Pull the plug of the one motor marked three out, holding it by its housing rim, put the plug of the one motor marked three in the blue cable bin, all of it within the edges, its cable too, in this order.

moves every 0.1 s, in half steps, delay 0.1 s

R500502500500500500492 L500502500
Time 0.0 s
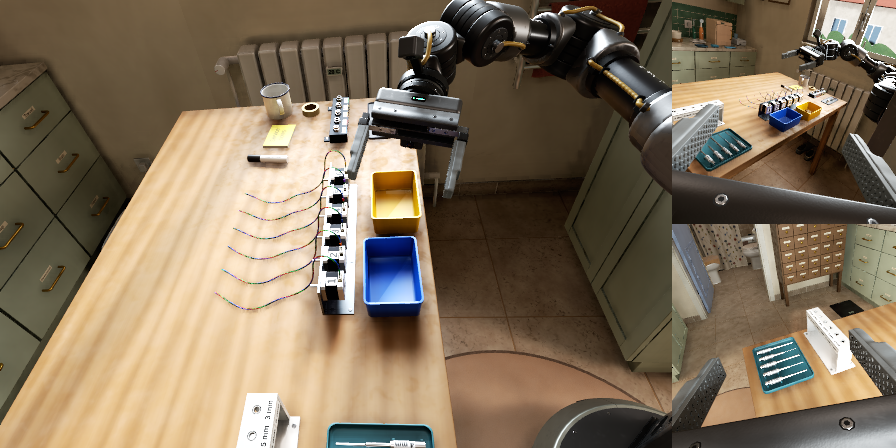C546 R509586345470529409405490529110e593587427 L589571221442507581581502558110e652623147

R498506504501504499500
R497514511503510495485
R495524521505518490500
R491534529508526485492
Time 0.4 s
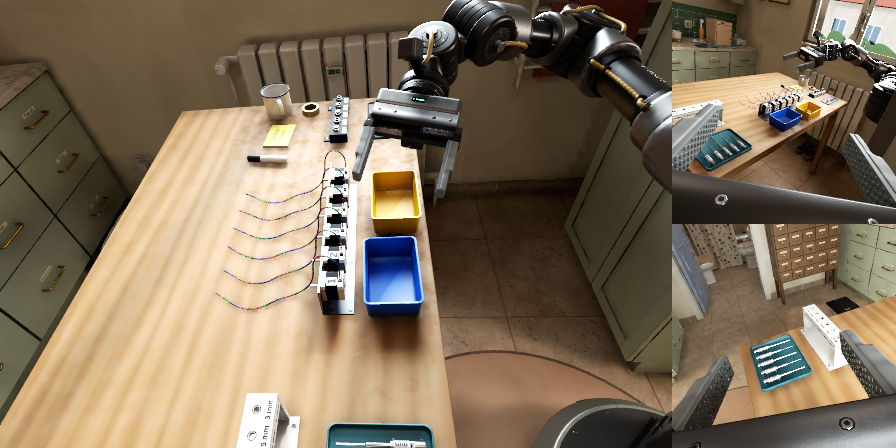C546 R509587346467531411406492532095e594586427 L589571221442507581581502558110e652623147

R488538535509530484500
R487540536509532484492
R488540538509532484500
R488542538510532481493
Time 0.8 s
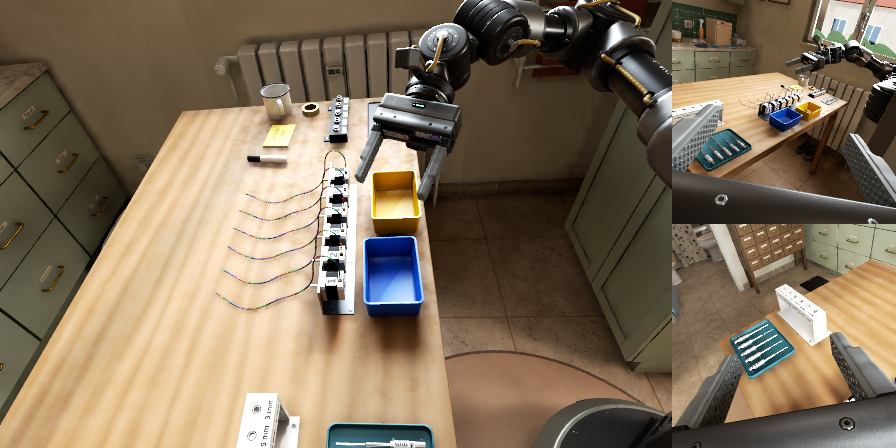C546 R507594353454540421414499550079e599584427 L589571221442507581581502558110e652623147

R488540538510532481500
R486542539511532482492
R486542539511532482500
R488542538511532482492
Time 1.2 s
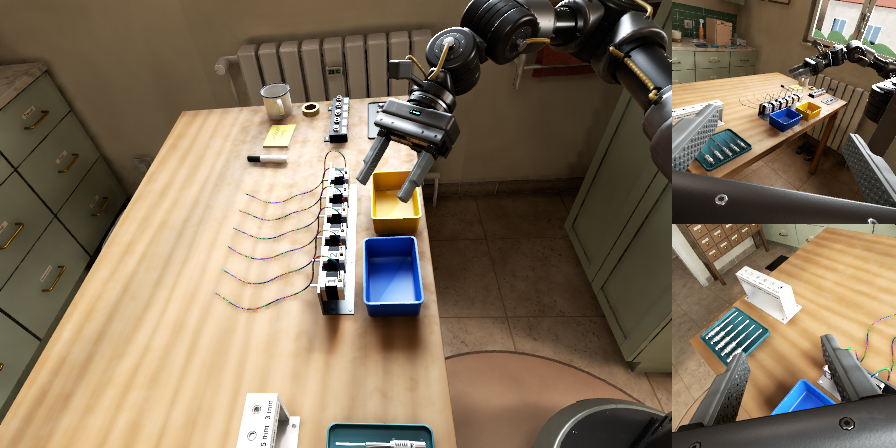C546 R504602360444551435427505568064e602580427 L589571221442507581581502558110e652623147

R488540538511534482500
R488540538509534484493
R488542538509532484500
R486542539510532481492e480472496
